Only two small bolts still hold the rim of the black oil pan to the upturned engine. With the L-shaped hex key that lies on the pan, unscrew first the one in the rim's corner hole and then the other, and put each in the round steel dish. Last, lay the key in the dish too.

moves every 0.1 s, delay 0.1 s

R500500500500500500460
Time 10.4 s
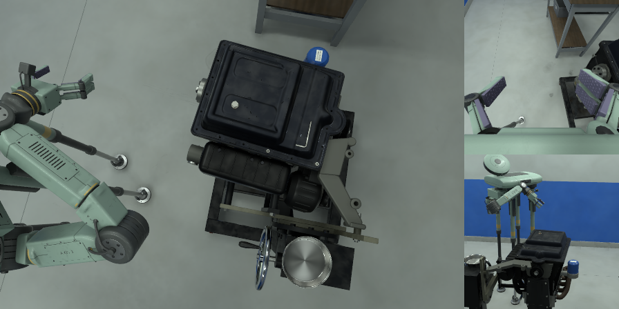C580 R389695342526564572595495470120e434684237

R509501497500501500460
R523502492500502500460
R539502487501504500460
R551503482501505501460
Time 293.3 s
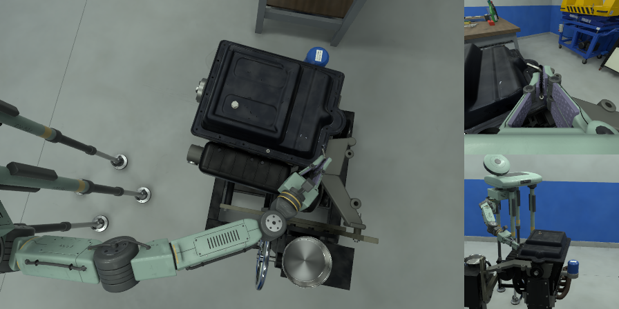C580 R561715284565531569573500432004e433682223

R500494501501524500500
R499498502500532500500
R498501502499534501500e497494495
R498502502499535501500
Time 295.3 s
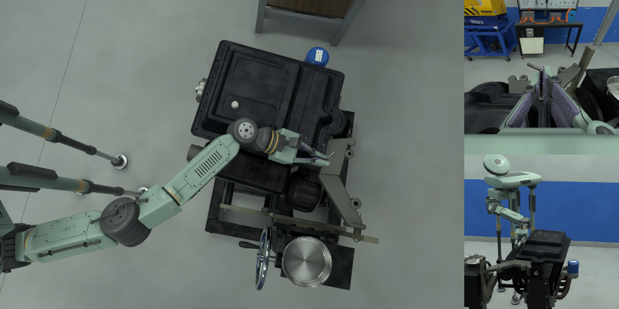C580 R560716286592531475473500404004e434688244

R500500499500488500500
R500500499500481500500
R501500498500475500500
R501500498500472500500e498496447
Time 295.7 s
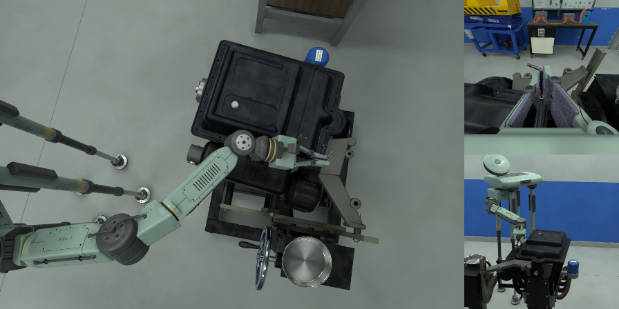C580 R560716285595531495495500400004e434683227

R500500498500471500500e498504451
R500500499500475500500
R500500500499480500500e496493486
R500502501499483500500e494483502
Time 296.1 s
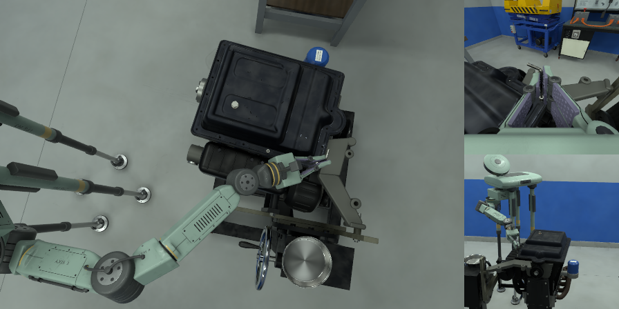C580 R560716284590531532533501406004e432683213

R500503501500484500500
R500502500500486500500
R501499500500488500500e496483526
R501499500499489500500e501501509
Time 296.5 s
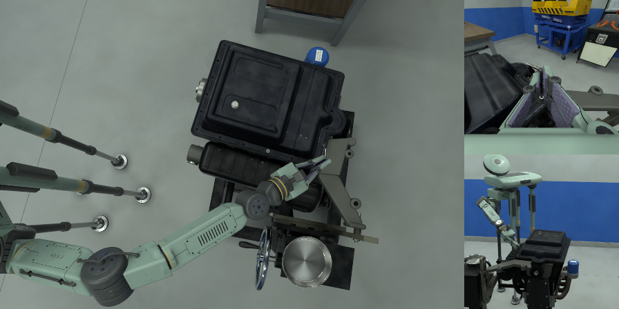C580 R560716284580530552554500416004e430673221

R501499500499489500500e505512500
R501499499500488500500
R501499500500487500500
R501498500500490500500
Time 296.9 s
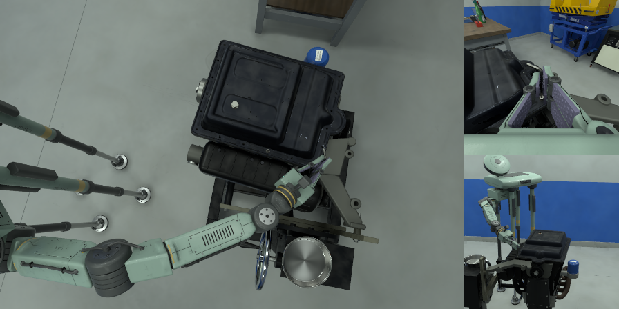C580 R561716284570531565568500427004e433680222

R500495500
R500492500501506499500
R500491501501520499500
R499497502500530500500
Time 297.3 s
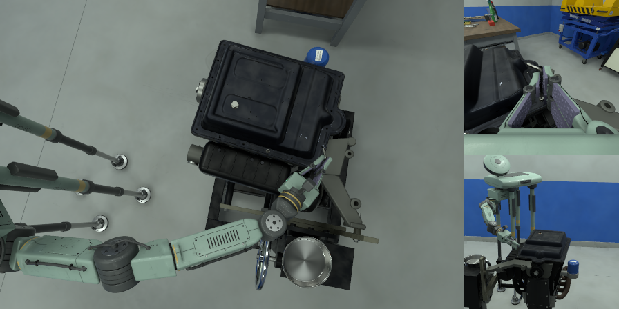C580 R561714284570530564567500426004e431676221

R498502502499533501500e495490492
R498502502499535501500e500500505
R499500501500536500500
R500498504500539499500e508518544
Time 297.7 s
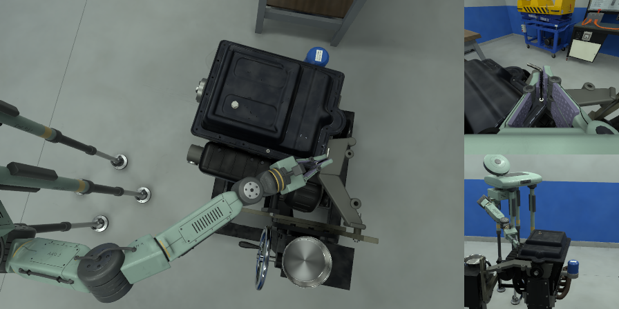C580 R561713284592531524526500403004e431675223

R500499504500541499500e512537559
R499502503499532500500e507538554
R498504500499519501500
R499501499500509500500
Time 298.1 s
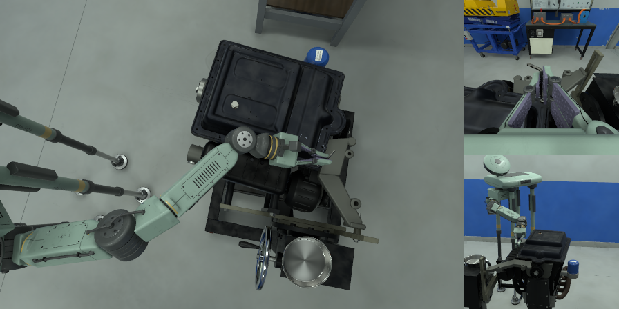C580 R560713286593531478477500403004e434687243

hold
hold
hold
R500502500
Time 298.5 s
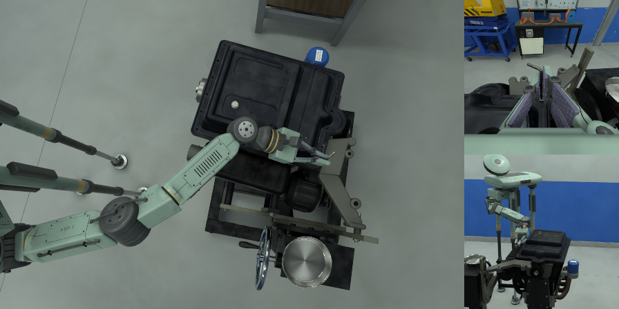C580 R560713286591531474472500404004e434688245

R500504500500499500500
R500505500
R500504499
R500503500
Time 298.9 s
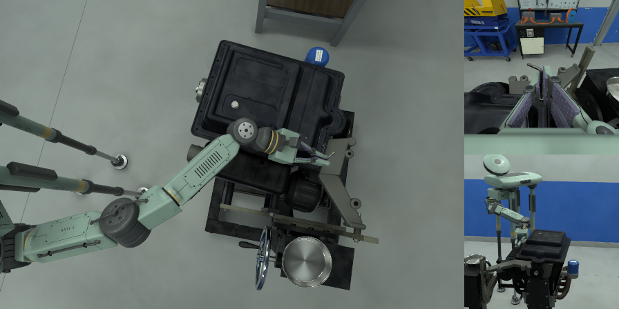C580 R560715286592531475473500404004e434688244

R500503500500498500500
R500502500500493501500
R500500499500488501500
R500499498500481500500
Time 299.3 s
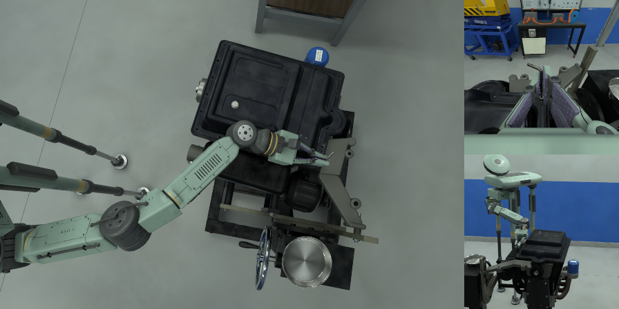C580 R560716285593531481480500402004e434686238

R500499498500475500500
R500500498500471500500e498496446
R500500498499471500500e498504452
R500500499499476500500
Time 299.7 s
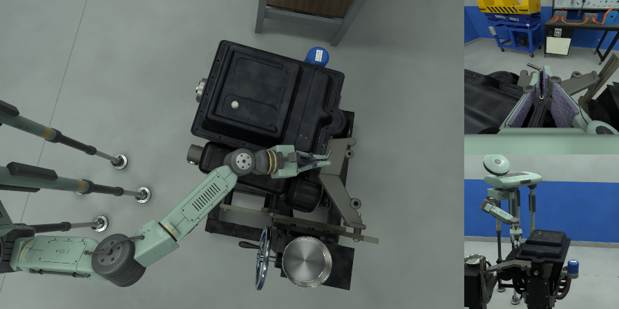C580 R560716285594531516517501401004e433683216

R500500500499482500500e496494487
R500501500499485500500
R500503501500486501500
R501502500500487500500e492472528
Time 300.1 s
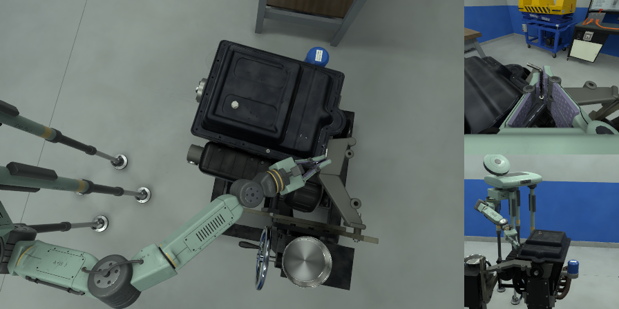C580 R560716284586531541543500410004e431679214

R501499500500487499500
R501498500499487500500e500496515
R501499500499488500500
R501499499500488500500
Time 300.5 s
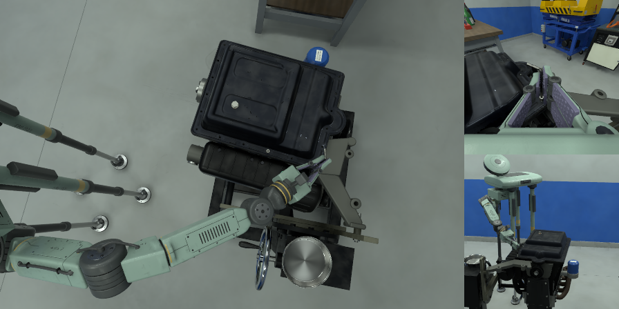C580 R561716284576531557560500420004e431675222

R501499500500487500500
R501498500500489500500
R500495500500494499500
R500492500501504499500
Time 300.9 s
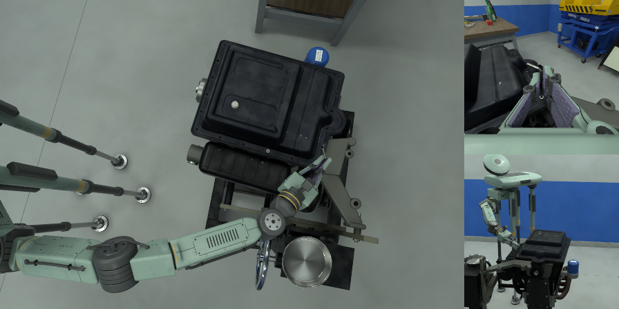C580 R561716283565532569573501432004e434682223

R500492501501518499500
R499497501500529500500
R498501503499534501500e492485493
R498502502499535501500
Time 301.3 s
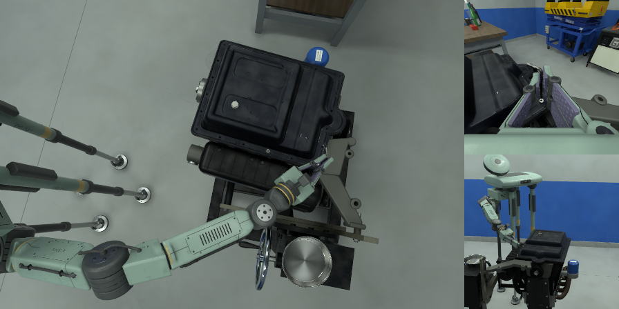C580 R561713284582530548550500414004e430673219

R499501502499535500500e502503525
R500499503500538500500e507514543
R500497505500542499500e511534559
R498502502500534500500e509538553
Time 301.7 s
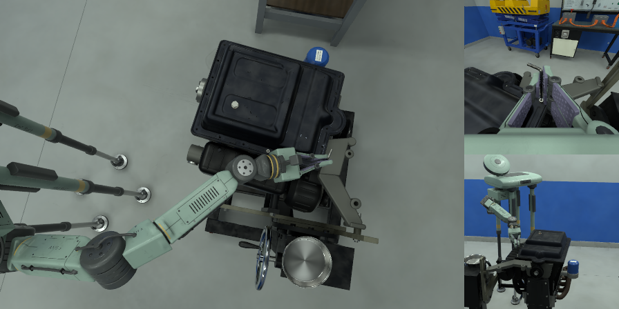C580 R561713285595531500500501400004e433680234

R498504500499521500500
R500501498499509500500
hold
hold
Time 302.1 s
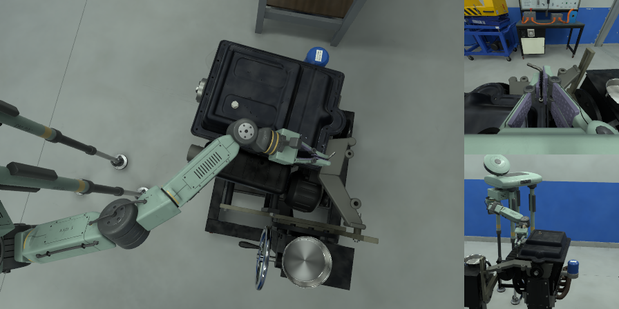C580 R560713285591531474473500404004e434687245

hold
R500502500
R500504501
R500505500
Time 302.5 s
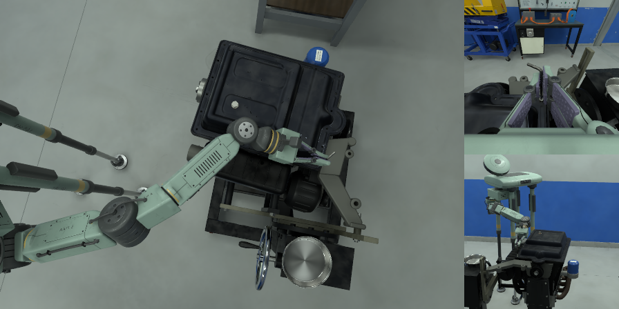C580 R560714286591531474473500404004e434688245

R500504500
R500503500501499500500
R500503500501498500500
R500502500500494500500
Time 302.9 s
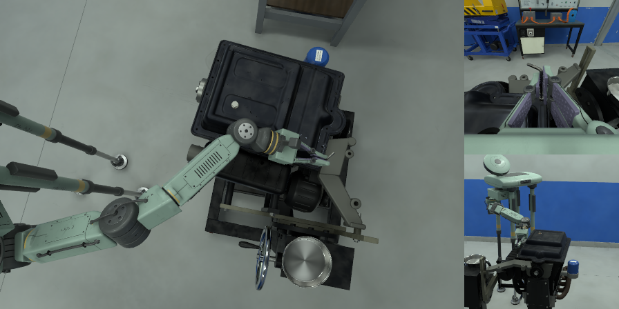C580 R560716286592531476474500403004e434688244

R500500499500488500500
R500500499500481500500
R500500498500475500500e501492446
R501500498500471500500
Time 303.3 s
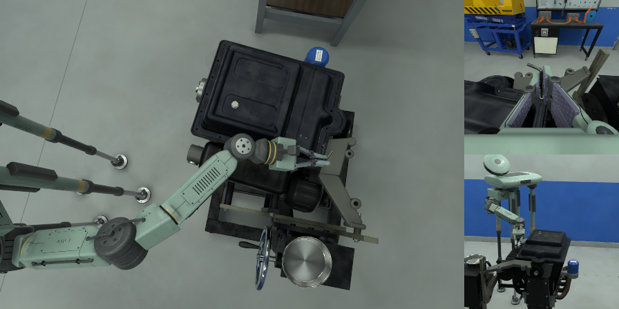C580 R560716285595531500500500400004e434683227

R501500498500470500500
R500500499499475500500
R500500500499481500500
R500502501499484500500e495486502
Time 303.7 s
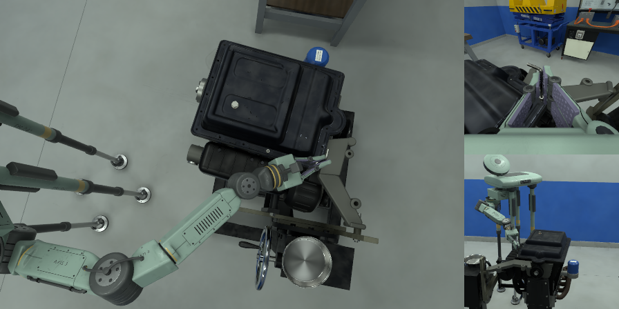C580 R560716284589531534536500407004e432682213

R500503501500484500500
R501502501500486500500
R501499500500487500500e496485525
R501499500500488500500e502502509
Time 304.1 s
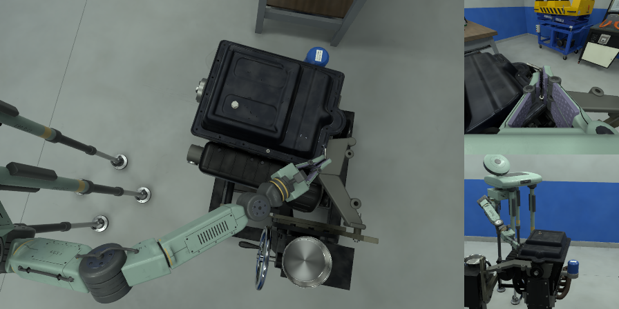C580 R560716284579530553556500417004e430674221

R501499500500488500500e506513500
R501499500500486500500
R501499500500486500500
R501497500500491500500
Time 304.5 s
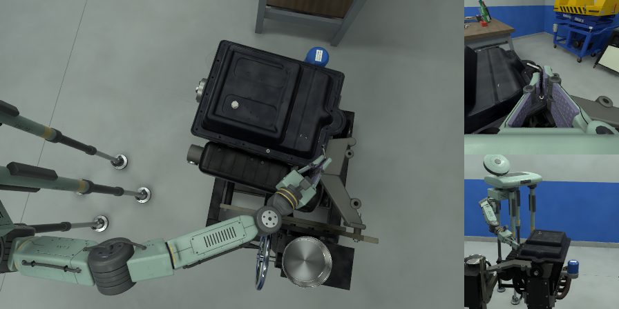C580 R561716284566531568571500430004e433681222

R500494500
R500492501501510499500
R500492502501524499500
R498499502499532500500
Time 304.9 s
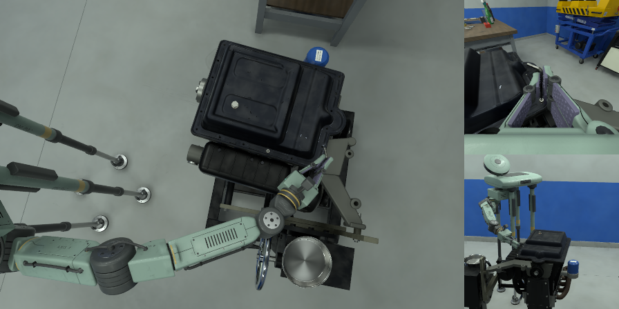C580 R561713284575530559561501421004e431676221

R498502502499534501500e496491496
R498502501499535501500
R499499502500536500500
R499499504500540500500e510524549
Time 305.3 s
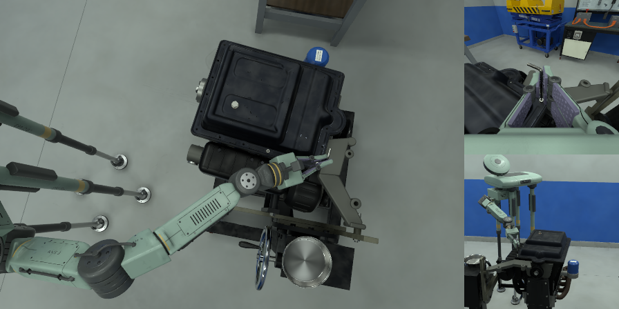C580 R561713285594531515516501401004e431674225

R500500504500540500500e510540559
R499504501500528500500e507535549
R499502499499515499500e501521529
R499500498
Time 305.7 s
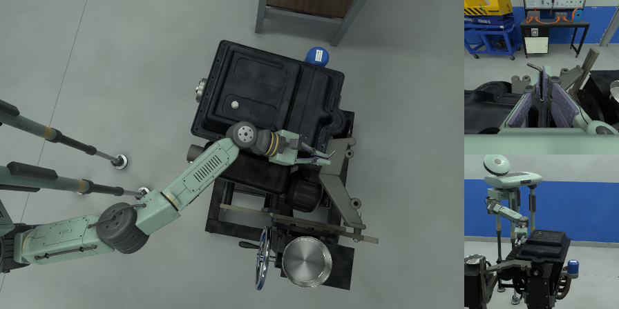C580 R560713285592531476474500403004e434687244

R500501500500502500500
hold
R500500501
hold
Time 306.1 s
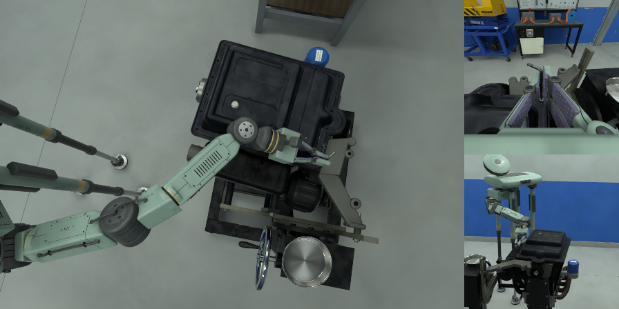C580 R560713286591531474473500404004e434688245

R500502500
R500504500
R500505500
R500504500
R500504500500499500500
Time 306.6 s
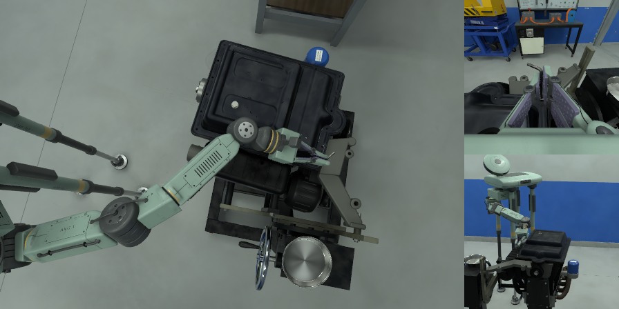C580 R560715286591531474473500404004e434688245

R500505500500498501500
hold
hold
R500503500
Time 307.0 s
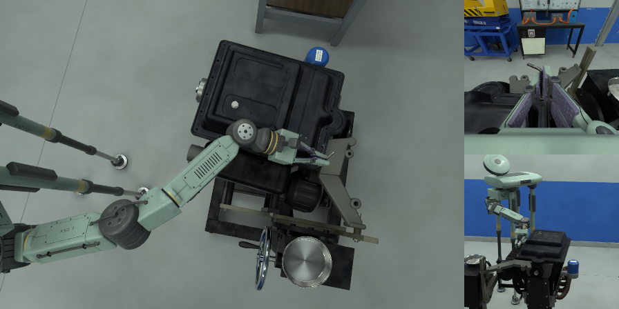C580 R560715286592531476474500403004e434688244

R500501500
R500501499
hold
R500502499
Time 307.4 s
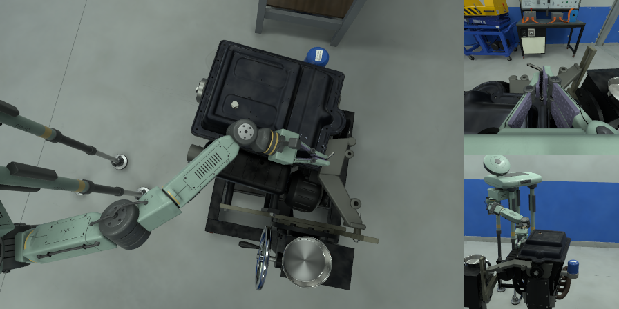C580 R560715285592531476474500403004e434688243

hold
R500503500
R499504500
hold
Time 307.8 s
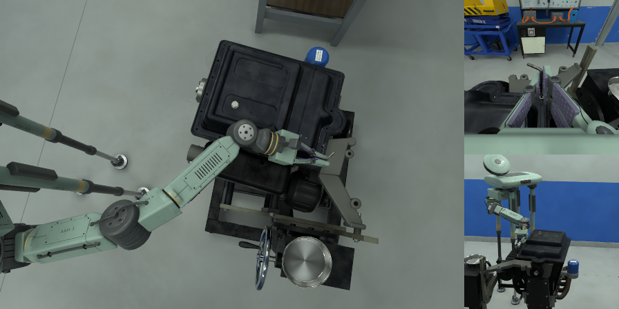C580 R560716285592531476474500403004e434688243

hold
R500500500500496501500
R500500500500491500500
R500499499500482500500
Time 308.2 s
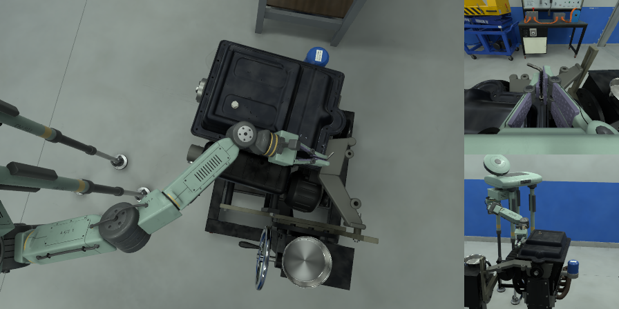C580 R560716285593531481480500402004e434686239

R501500499499474501500e499488446
R501500498500469501500
R500500498500469500500
R500500499500474499500
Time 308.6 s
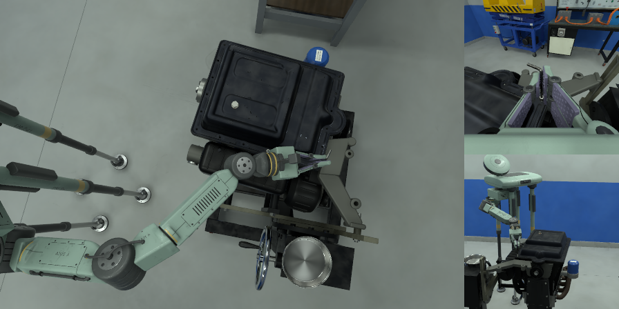C580 R560716284593531521521501402004e433683217

R500500500499481500500
R500501501499484500500e495487500
R500503501499485500500
R501502500500486500500e493474529
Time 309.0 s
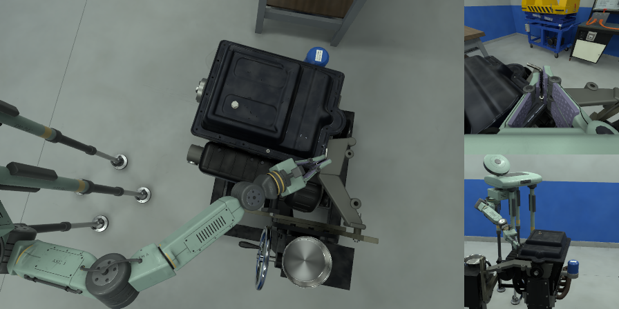C580 R560716284584531544546500411004e431678215

R501499500500487500500
R501498500500487500500e501500511
R501499500499487500500e506514500
R501499499500486500500
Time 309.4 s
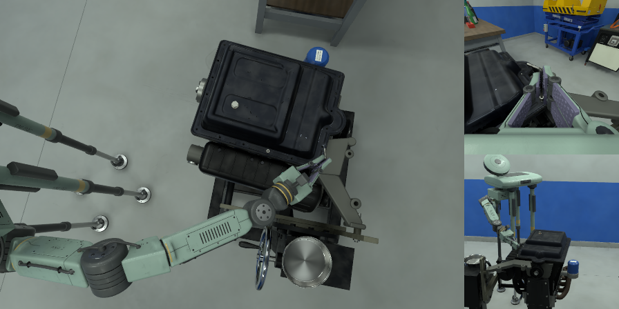C580 R561716284574531560563500423004e431676222

R501499500500486500500
R500497500500491499500
R500494500
R500492501501510499500
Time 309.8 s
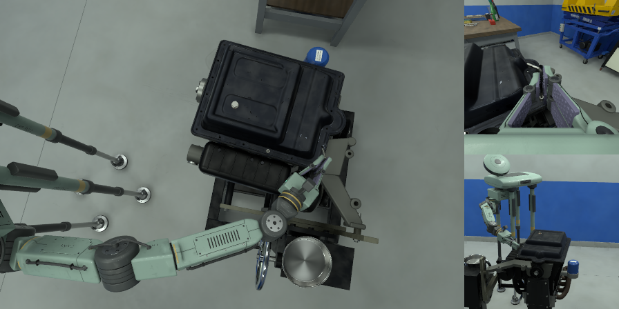C580 R561715284565531569573500432004e433682223

R500495502501524500500
R499498502500533501500
R498500502499535501500e495489499
R498502501499535501500
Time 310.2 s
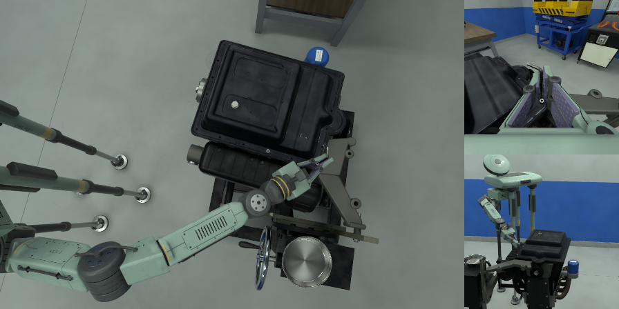C580 R561713284587531538540500408004e430673220

R499500503500538500500
R500499504500541499500e510525551
R499499504499539499500e510540556
R498503500499527501500e506535545
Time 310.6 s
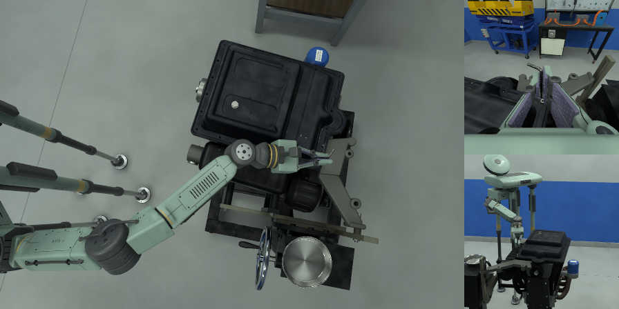C580 R561713286594531486486500401004e433682238

R498503499500514500500
R500501499500505499500
hold
hold
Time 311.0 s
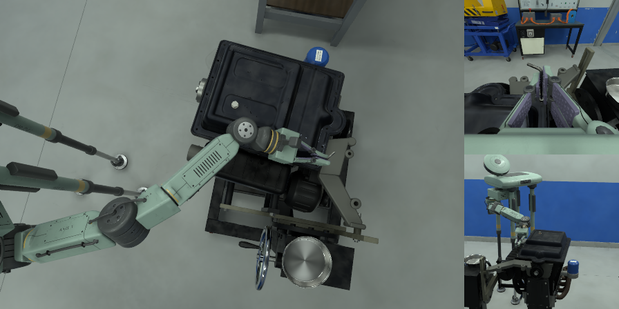C580 R560713286592531474473500404004e434687245

R500500500
hold
R500502500500500501500
R500504500
R500504500
R500504500
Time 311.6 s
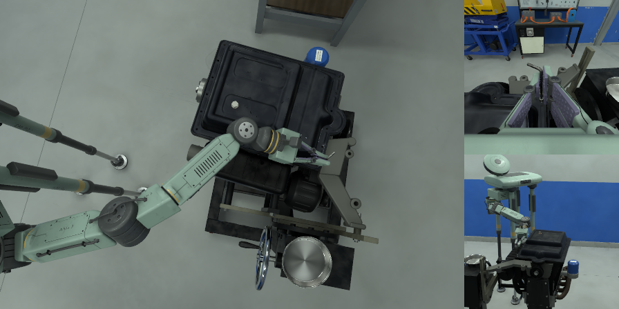C580 R560714286591532474473500404004e434688245

R500503500
R500503500500498500500
R500502500500494500500
R500501499500487500500e502489467
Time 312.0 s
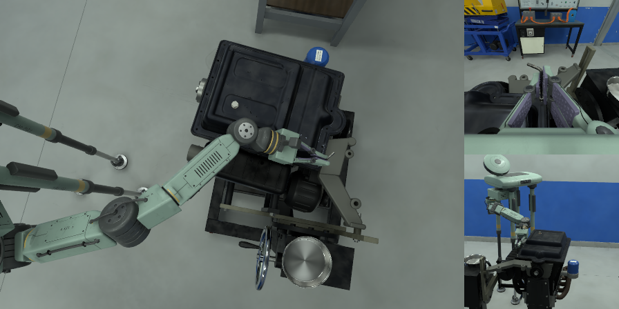C580 R560716286592531476475500403004e434687242

R500500498500479501500e503491449
R501500498500472501500
R501500498500469500500
R500500498500471500500e495493459
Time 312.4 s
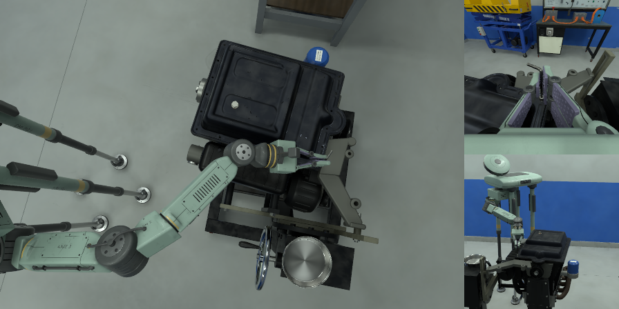C580 R560716285594532508508500400004e434683220

R500500499500478500500e495491479
R500500500499485500500
R500500500499488500500
R499504502500487501500
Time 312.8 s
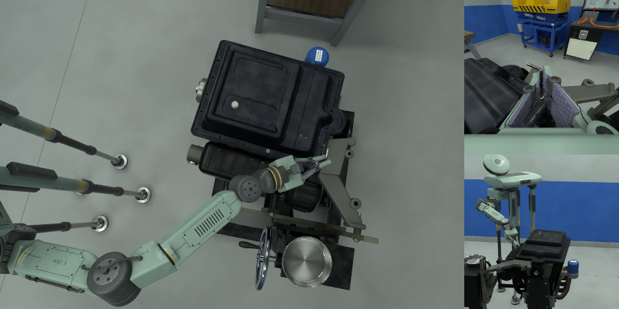C580 R560716284588532535537500407004e432680214

R501501500501487499500
R502498500500486499500e494480529
R502498500499485500500e500496518
R501498500499484501500
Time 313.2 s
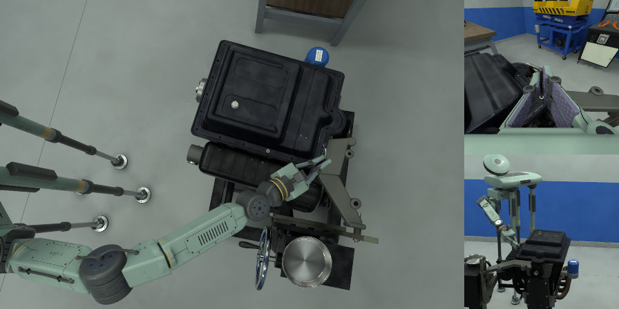C580 R561716284578531554557500418004e430674222

R501499499500485500500
R500499500500485500500
R500496500500491500500
R500493500501499499500
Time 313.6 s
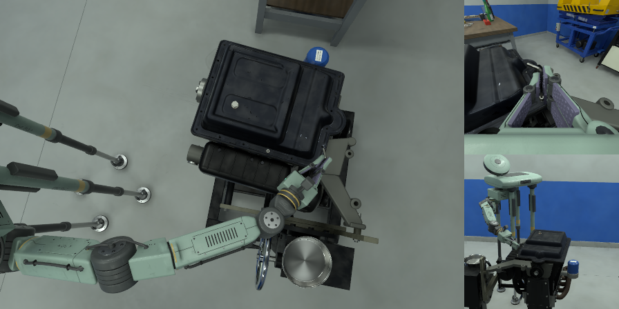C580 R561716284565532569573500432004e434683223

R500491501501513499500
R500496501500526500500
R498500502499534501500
R498501502499536501500e494487507
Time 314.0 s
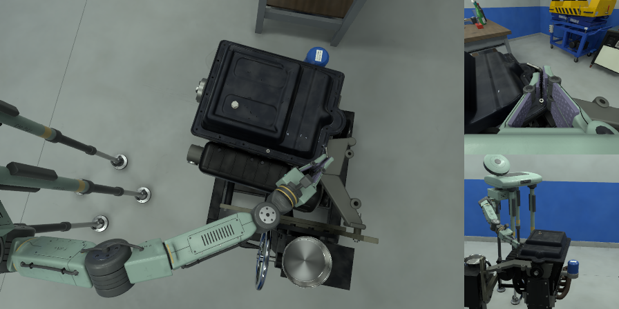C580 R561713284580531552555501416004e430673221

R498501502499537500500
R499500503499539499500
R499499504500543500500e510530555
R498501502500537500500e510540553
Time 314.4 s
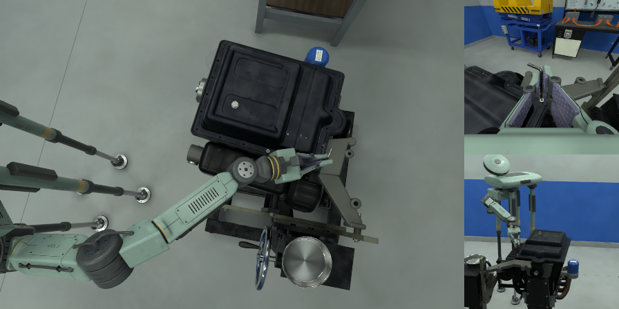C580 R561712285595531502502500400004e432677236

R498505499499523501500
R499502499499510500500
R499500500500504500500
hold
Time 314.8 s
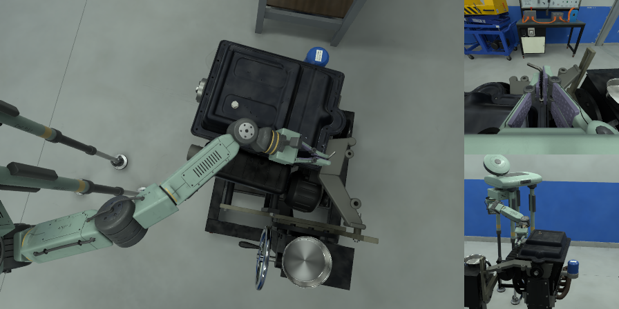C580 R560713286591532474473500404004e433685247

hold
R501501500
R500502500e502505496
R500504500500500499500e503507494
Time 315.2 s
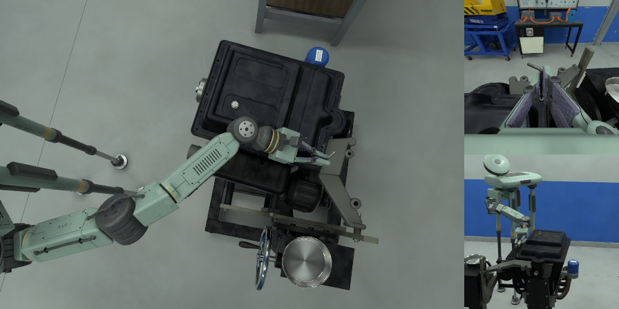C580 R560713286591532474473500404004e433686246

R501505499
R500504500
R500503501
R500503500
